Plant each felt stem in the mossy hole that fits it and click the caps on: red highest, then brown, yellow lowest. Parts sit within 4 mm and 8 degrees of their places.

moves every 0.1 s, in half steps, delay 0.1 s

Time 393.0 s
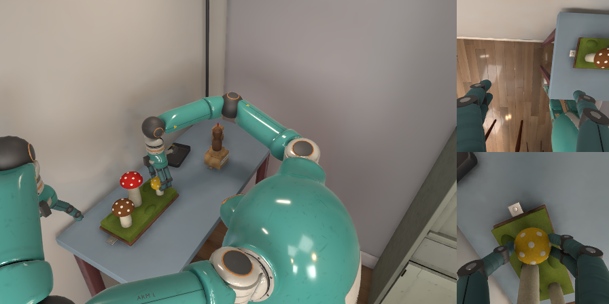C538 R448699453498600501567502425049t500464644i512530645m488531645e511640494 L410652354500600500548500587126t500575645i512426647m488426647e443623294

Rm500480496
hold
R500530504t500520496i500486498m500485498
R500520504t500507499i500495499m500495499
R500508504t500499500i500501500m500501500
R500504504t500498500i500502500m500502500
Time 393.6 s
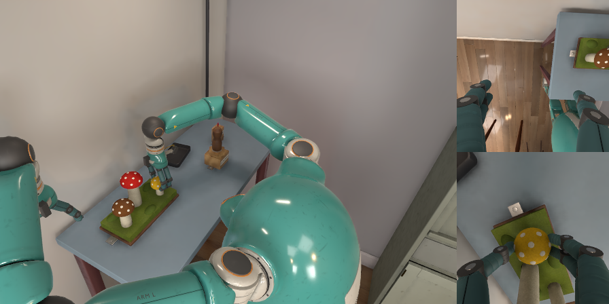C538 R448698453499600501567501425051t500464644i512531645m488532645e511640494 L410652354500600500548500587126t500575645i512426647m488426647e443623294

R499500502t500497500i500503500m500503500
R500496500t500496500i500503500m500503500
R500490500t500487501i500515501m500514501
R500472500t500489501m500514501
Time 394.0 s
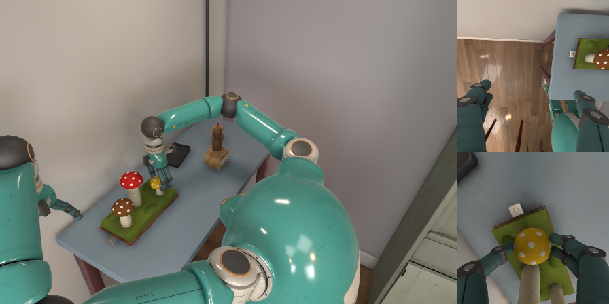C538 R448698453499600501567501425058t500460644i512534645m488535645e511640494 L409652354500600500548500587126t500575645i512426647m488426647e443623294

R502448501t500493501m500511501
R505424498
R509410496
R516404491
